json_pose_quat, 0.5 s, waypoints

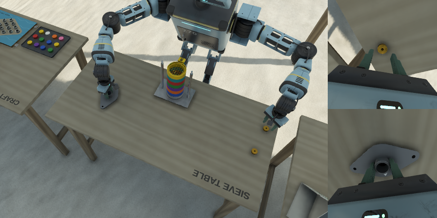R 628 -348 27, 0 0 -100, 100 7 0, 39. L 450 563 51, 0 0 -100, -53 -85 0, 49. Base. Camera 1266 298 1241, -48 -21 -85, -42 91 1
{"right": {"position": [0.628, -0.348, 0.027], "rotation": [0.001, 0.683, 0.730, -0.002], "gripper": 0.039}, "left": {"position": [0.450, 0.563, 0.051], "rotation": [0.001, 0.961, -0.278, -0.001], "gripper": 0.049}, "base": [0.000, 0.000, 0.000]}

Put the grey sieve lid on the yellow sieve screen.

{"right": {"position": [0.623, -0.335, 0.070], "rotation": [0.001, 0.709, 0.705, -0.002], "gripper": 0.029}}
